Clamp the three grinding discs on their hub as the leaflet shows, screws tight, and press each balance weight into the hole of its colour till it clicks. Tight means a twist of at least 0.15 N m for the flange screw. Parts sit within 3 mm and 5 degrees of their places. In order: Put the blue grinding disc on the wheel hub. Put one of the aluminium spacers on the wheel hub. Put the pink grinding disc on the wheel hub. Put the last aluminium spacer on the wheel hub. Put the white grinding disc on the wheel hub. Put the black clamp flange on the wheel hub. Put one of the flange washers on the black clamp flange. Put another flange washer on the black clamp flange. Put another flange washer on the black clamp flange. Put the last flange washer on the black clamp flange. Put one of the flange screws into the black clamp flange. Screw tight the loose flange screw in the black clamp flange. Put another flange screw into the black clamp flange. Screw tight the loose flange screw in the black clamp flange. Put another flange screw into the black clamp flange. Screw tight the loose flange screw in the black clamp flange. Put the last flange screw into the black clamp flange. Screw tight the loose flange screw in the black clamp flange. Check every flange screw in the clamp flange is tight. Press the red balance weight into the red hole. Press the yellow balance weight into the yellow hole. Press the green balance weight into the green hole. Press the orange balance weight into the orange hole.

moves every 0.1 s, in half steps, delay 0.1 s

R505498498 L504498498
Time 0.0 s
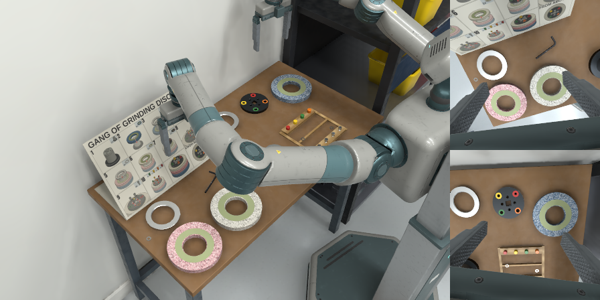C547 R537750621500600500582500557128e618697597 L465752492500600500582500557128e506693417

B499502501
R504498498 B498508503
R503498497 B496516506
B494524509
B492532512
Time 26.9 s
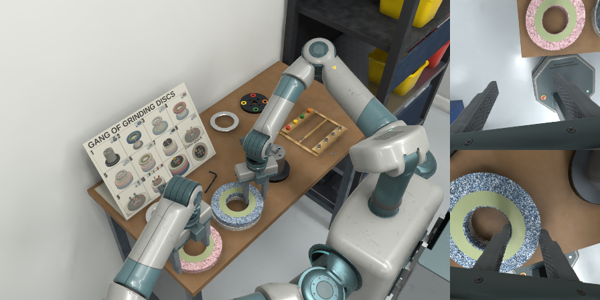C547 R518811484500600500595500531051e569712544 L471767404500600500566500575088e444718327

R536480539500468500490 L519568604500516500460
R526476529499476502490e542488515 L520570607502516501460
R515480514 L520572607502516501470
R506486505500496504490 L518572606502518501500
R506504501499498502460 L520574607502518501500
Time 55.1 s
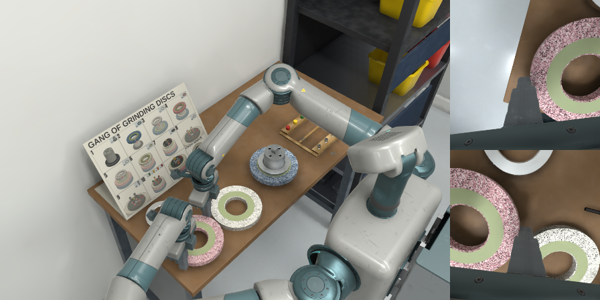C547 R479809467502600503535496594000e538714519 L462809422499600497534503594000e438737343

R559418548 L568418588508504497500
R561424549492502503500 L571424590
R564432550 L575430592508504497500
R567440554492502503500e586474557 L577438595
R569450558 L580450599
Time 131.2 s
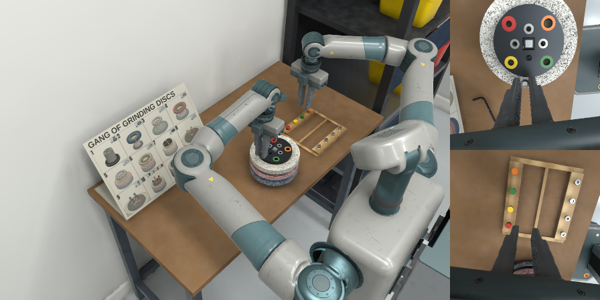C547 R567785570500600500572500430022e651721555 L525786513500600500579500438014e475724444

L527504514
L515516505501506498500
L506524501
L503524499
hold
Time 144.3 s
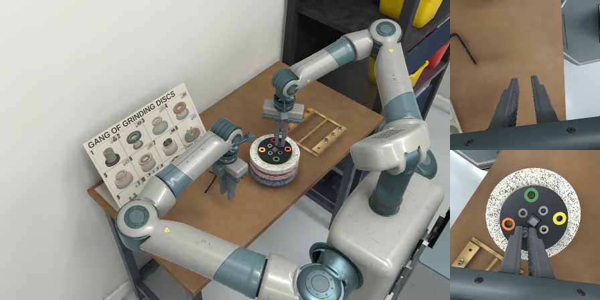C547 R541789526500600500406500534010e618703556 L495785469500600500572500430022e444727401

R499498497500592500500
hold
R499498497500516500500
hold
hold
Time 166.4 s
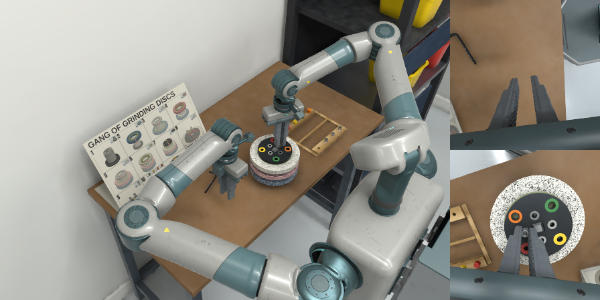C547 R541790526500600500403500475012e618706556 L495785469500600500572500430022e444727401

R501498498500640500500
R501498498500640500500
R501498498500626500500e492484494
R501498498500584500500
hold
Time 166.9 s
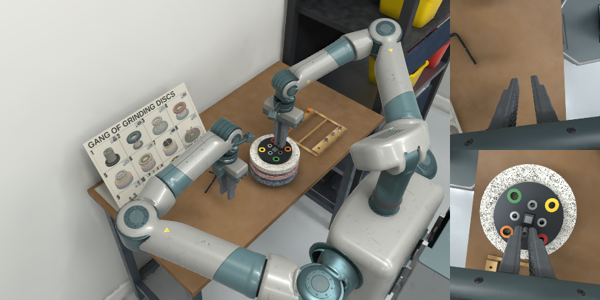C547 R541790526500600500427500569012e618703555 L495785469500600500572500430022e444727401

hold
hold
hold
R501498498500502500510
R501498498500502500508
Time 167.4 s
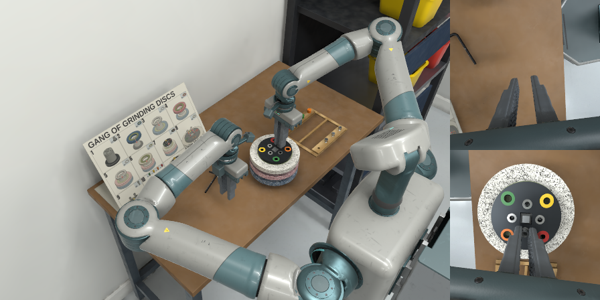C547 R541790526500600500435500576022e618702555 L495785469500600500572500430022e444727401

hold
hold
R500496496500486500500
R500496496500446500500
R501498498500404500500e494514504
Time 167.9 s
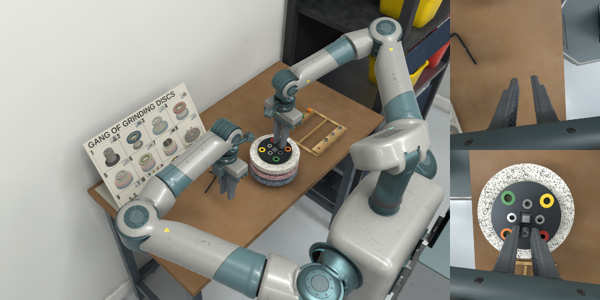C547 R541789526500600500432500573020e618702555 L495785469500600500572500430022e444727401

R501500498503380499500
R501498498502370501500
R500498496500368500500e497518505
R501498498500368500500
R499498497500368500500
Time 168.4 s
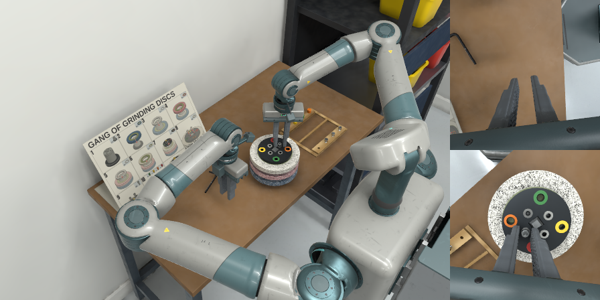C547 R541790526500600500400500491020e618705556 L495785469500600500572500430022e444727401

R501498498500368500500e497516505
R502498496500366500500
R501498498500366500500
R500498496500366500500e498512504
R499498497500368500500
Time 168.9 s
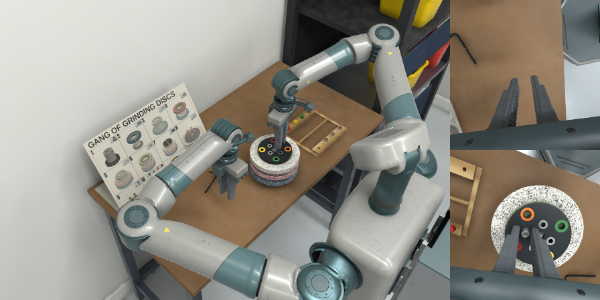C547 R541790526500600500454500411020e619709557 L495785469500600500572500430022e444727401

R499496497500368500500
R501498498500368500500e498514504
R501498498500368500500
R501498498500368500500
R500498496500366500500e494516504
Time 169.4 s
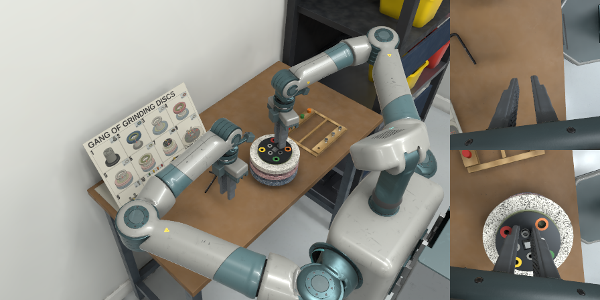C547 R541789526500600500550500413020e619711558 L495785469500600500572500430022e444727401

R502498496500366500500
R500498496500368500500e496510503
R501498498500382500500
R499498497500420500500
hold
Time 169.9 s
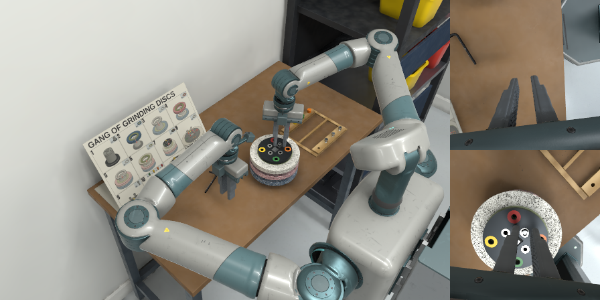C547 R541789526500600500600500490020e619714559 L495785469500600500572500430022e444727401

hold
hold
hold
R502498496502500501480
hold
hold
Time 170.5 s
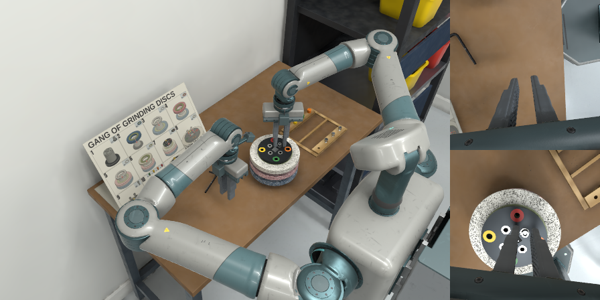C547 R541790526500600500600500500012e619715559 L495785469500600500572500430022e444727401

R501498498
R501498498500512500500
R501498498500548500500
R501498498500586500500e495490497
R501498498500612500500
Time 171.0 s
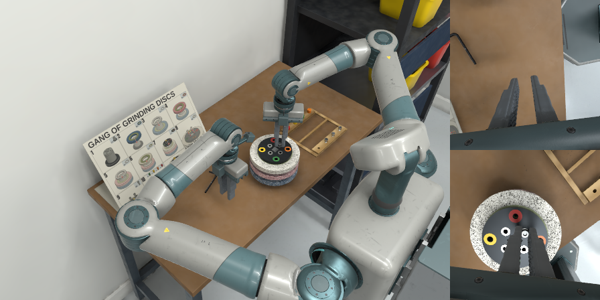C547 R541790526500600500599500485012e619715559 L495785468500600500572500430022e444727401

R501498498500620500500
R501498498500622500500e495488497
R501498498500622500500
R501498498500622500500
R501498498500622500500e495490497
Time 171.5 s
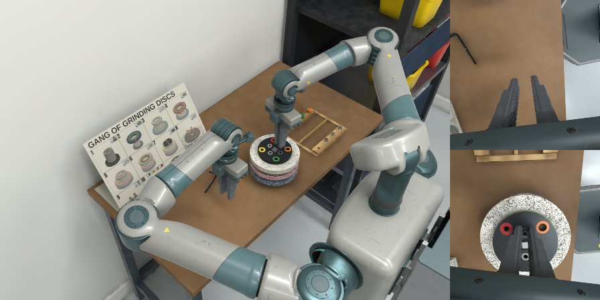C547 R541790526500600500549500413012e619712558 L495785469500600500572500430022e444727401

R501498498500622500500
R501498498500616500500e496484496
R501498498500596500500
R501498498500576500500
R501498498502562501500
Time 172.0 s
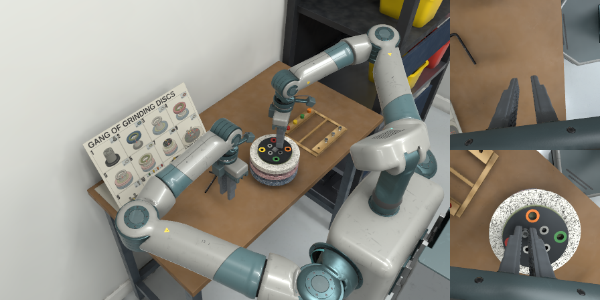C547 R541790526500600500468500405012e619709557 L495785468500600500572500430022e444727401

R501498498502558501500
R501498498502558501500
R501498498500558500500
R501498498500558500500e493490496
R501498498500558500500
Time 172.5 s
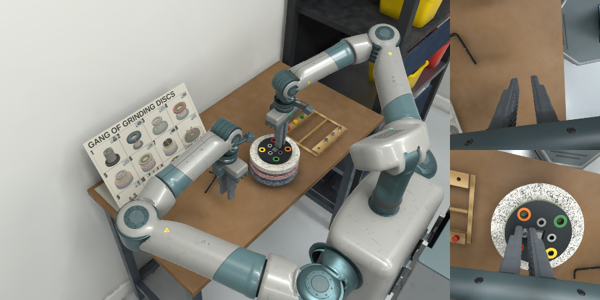C547 R541790526500600500430500428010e619709557 L495785469500600500572500430022e444727401

R501498498500558500500
R501498498501558498500
R501498498501558498500
R501498498500554500500
R501498498502542501500
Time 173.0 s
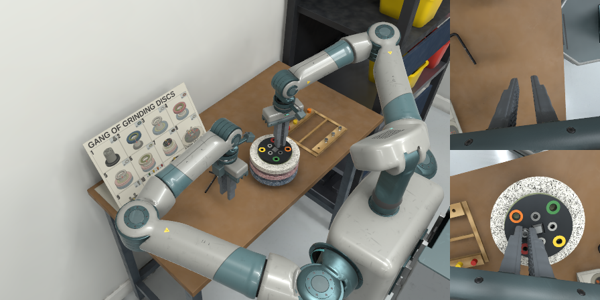C547 R541790526500600500407500464010e618707557 L495785469500600500572500430022e444727401

R501498498502530501500
R501498498500524500500e495492497
R501498498500522500500
R501498498500520500500
R501498498500500500500
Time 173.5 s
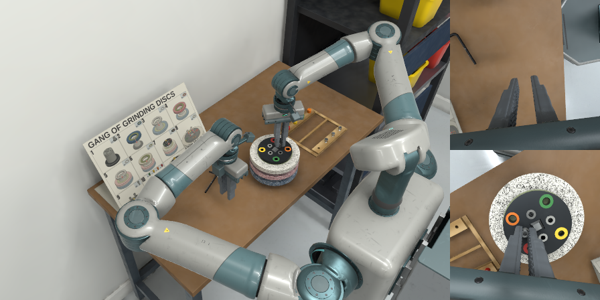C547 R541790526500600500401500485010e619706556 L495785468500600500572500430022e444727401

hold
hold
hold
hold
R501498498500498500512
hold
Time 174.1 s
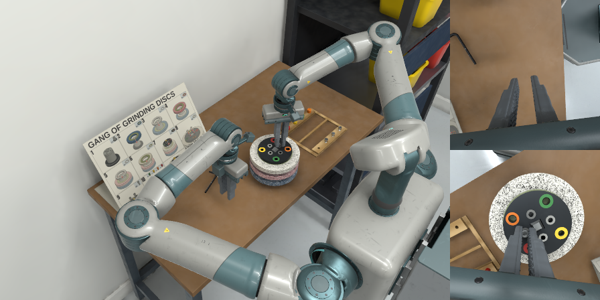C547 R541790526500600500401500484010e619706556 L495785469500600500572500430022e444727401

hold
hold
hold
R500492496
R500484496
R500480496
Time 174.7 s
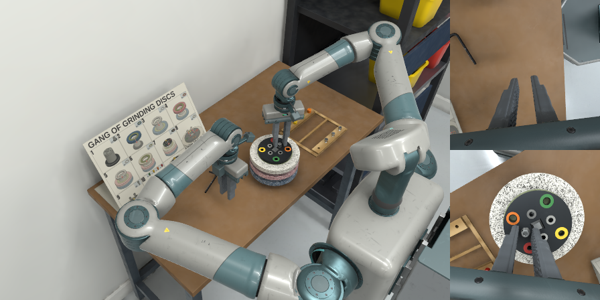C547 R541789526500600500401500483022e619706556 L495785469500600500572500430022e444727401

R501478498
R501484498
hold
hold
hold
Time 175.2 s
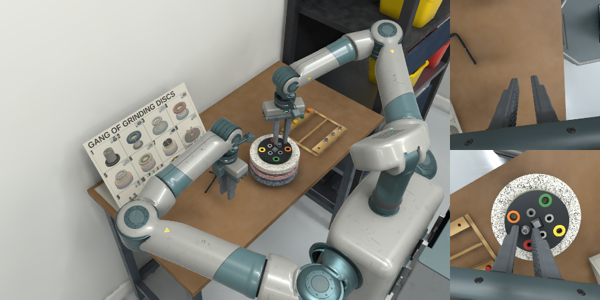C547 R541786526500600500401500483022e619704556 L495785469500600500572500430022e444727401

R517482506500486500504
R537464516500468500500
R562444532502442501500
R584432542502422501500
R600434551501416498500e613518490
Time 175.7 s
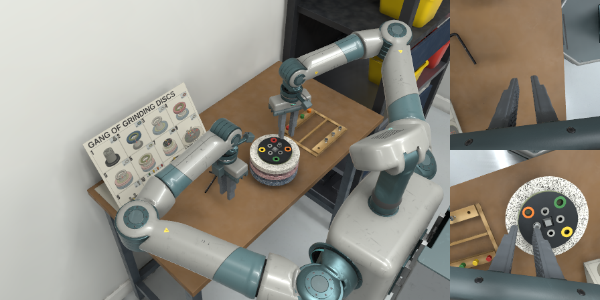C547 R549778531499600500411499455026e631706556 L495785469500600500572500430022e444727401

R609450555501420498500e613530485
R608484557501424498500e611546484
R606520556501424498500e607560483
R595560548501416498500
R582586542501408498500
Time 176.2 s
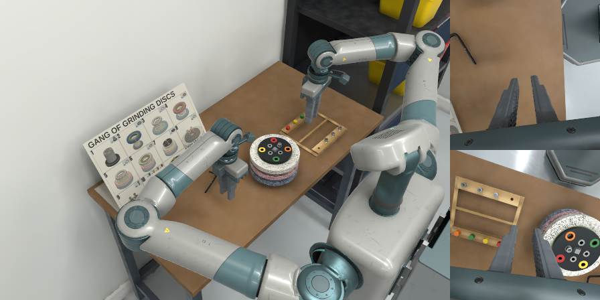C547 R570775543499600500446499416026e652713553 L495785469500600500572500430022e444727401

R568604534501406498500
R561610531501410498500
R556610526503416499500
R551604524503424499500
R542584519502440501500
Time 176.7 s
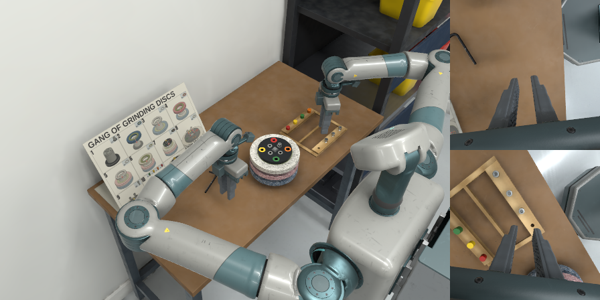C547 R584798551500600500511500401026e668728549 L495785469500600500572500430022e444727401

R529560513500458500500
R517532506500476500500
hold
hold
hold
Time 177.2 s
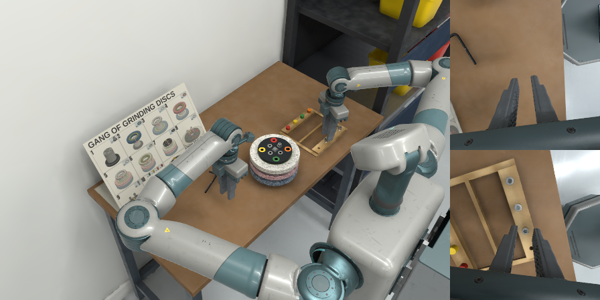C547 R589809554500600500535500406026e673734547 L495785469500600500572500430022e444727401

hold
R499508497
R500516496
R500520496
R500518496
hold
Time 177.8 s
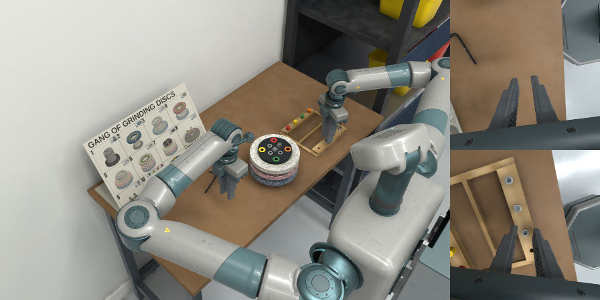C547 R589812553500600500535500406026e673734547 L495785469500600500572500430022e444727401

R499504497502500501500
hold
R501498498502500501474
R501498498500500500500
hold
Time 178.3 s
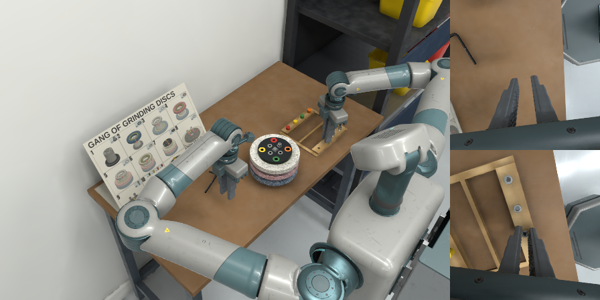C547 R589813553500600500535501406011e673734547 L495785469500600500572500430022e444727401

hold
hold
hold
R500488496
R500476496
R499466497
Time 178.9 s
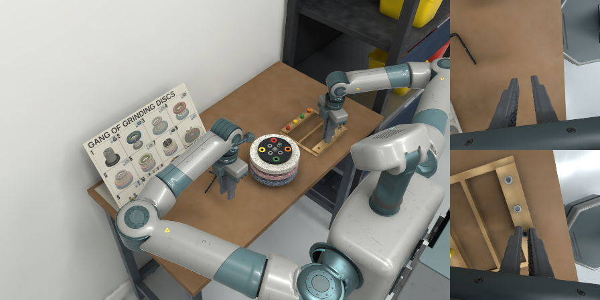C547 R589813553500600500535500406010e673734547 L495785469500600500572500430022e444727401

R497458496500496500500
R484438487500478500500e480476508
R465416476500456500500
R447402464501430498500
R433400455501412498500
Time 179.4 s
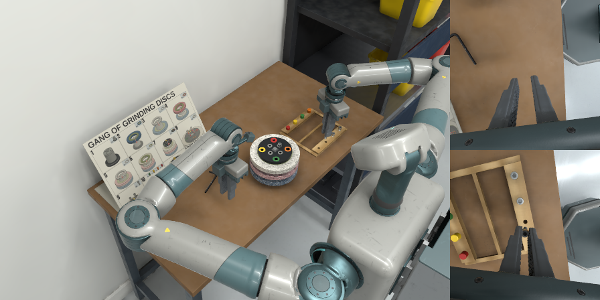C547 R585800551499600500550501413010e669729549 L495785469500600500572500430022e444727401

R422408450501404498500e414438533
R415418446498400499500e404432530
R410434443498400499500
R407448440498400499500
R404464438500400500500
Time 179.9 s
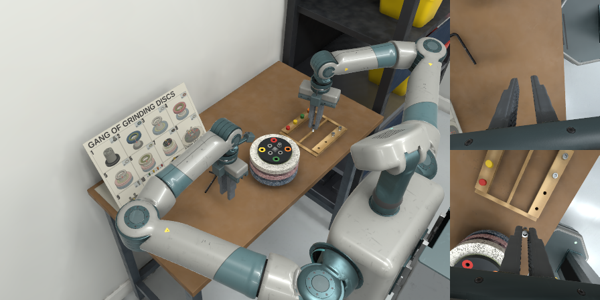C547 R570783541500600500592500462010e654718554 L495785469500600500572500430022e444727401

R398476435499398502500e377458516
R396486432499398502500e373464512
R393492432500400500500e368470507
R396496432500406500500e370482504
R404498438500414500500e382486499
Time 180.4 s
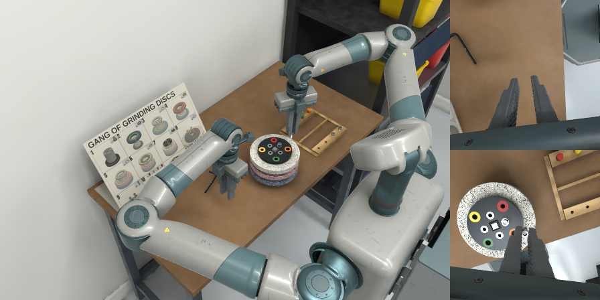C547 R548778528501600501593499536010e627708557 L495785469500600500572500430022e444727401

R430498453499436502500
R457500469499458502500
R478502482499476502500
R486504488499482502500
R488512492
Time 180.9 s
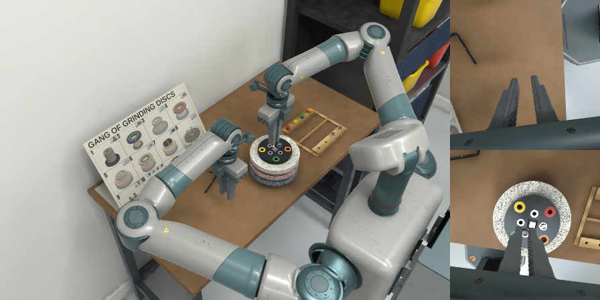C547 R534778518500600500568500574010e609707556 L494785468500600500572500430022e444727401

R492520494500494500500
R496524496
R500522496
R502516496
hold
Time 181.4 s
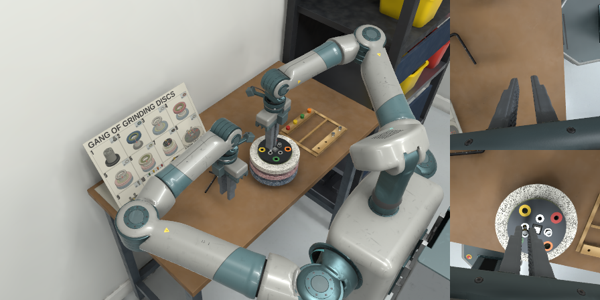C547 R532783517500600500564500577010e607709556 L494785469500600500572500430022e444727401

hold
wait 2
R499502497
R498506499
R498510499
R500510500
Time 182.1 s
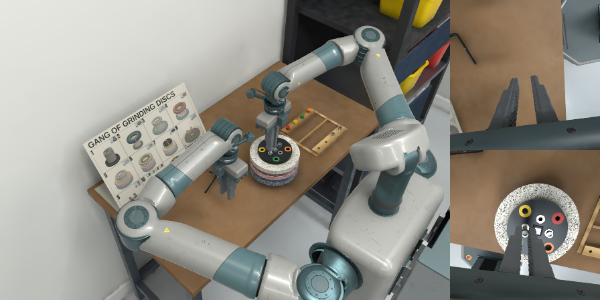C547 R532785517500600500564500577010e607710557 L495785469500600500572500430022e444727401

R501510498
R501510498
R501512498
R501512498
R501508498
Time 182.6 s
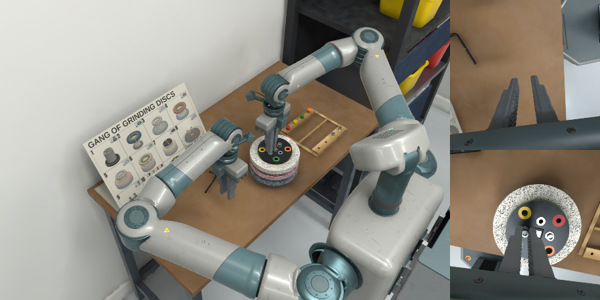C547 R532787517500600500564500577010e606712557 L495785469500600500572500430022e444727401

R501504498
R499502497
R499502497
R499502497
R499504497
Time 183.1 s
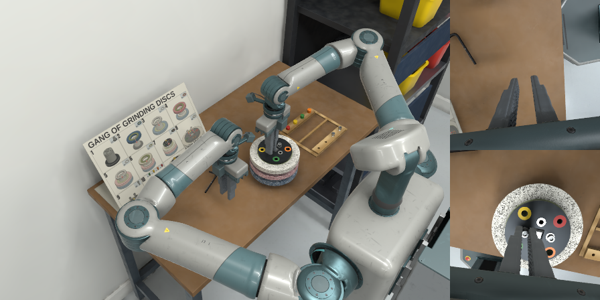C547 R532789517500600500564500577010e606713557 L495785469500600500572500430022e444727401

R499498497
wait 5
R499498497502546501500
R499498497502592501500
R499498497501628503500e496488496
R499498497501638503500
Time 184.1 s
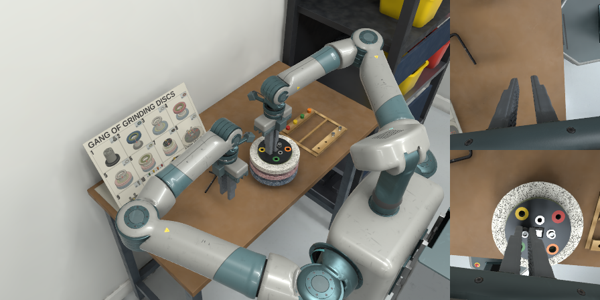C547 R532789517500600500580500561010e606712557 L495785469500600500572500430022e444727401

R499498497499642502500e498482495
R499498497499644502500
R499498497499644502500e496482494
R497498496499644502500
R497498496501644503500e496480494
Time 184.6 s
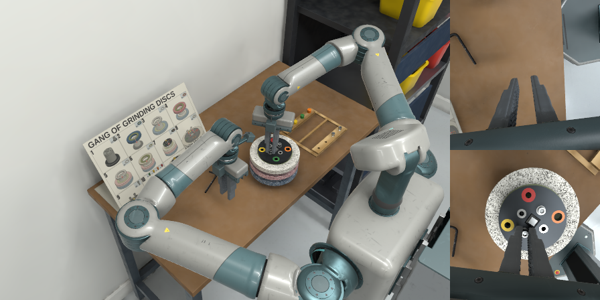C547 R532789517500600500592500460010e606708556 L495785469500600500572500430022e444727401

R497498496501644503500
R496498498501644503500e497478492
R496498498501644503500
R496498498501644503500e497478492
R496498498501644503500
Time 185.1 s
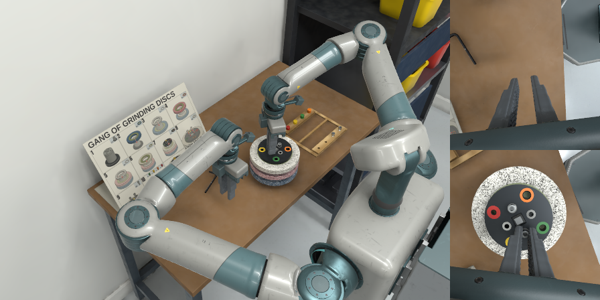C547 R532789517500600500508500400010e606704555 L495785469500600500572500430022e444727401

R496498498501644503500e496476491
R496498498501646503500
R496498498501646503500e494474490
R498498499501644503500
R498498499502644501500e492474489
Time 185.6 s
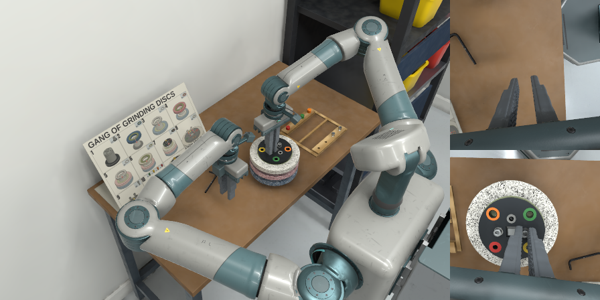C547 R532789517500600500415500447010e606699553 L495785469500600500572500430022e444727401

R498498499502644501500
R498498499500644500500e492470485
R498498499499638502500
R498498499502600501500
R498498499502554501500
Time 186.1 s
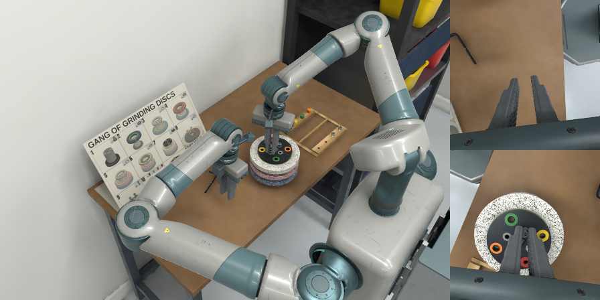C547 R532789517500600500413500550010e605693550 L495785468500600500572500430022e444727401

hold
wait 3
R501498498500500500500
hold
hold
hold
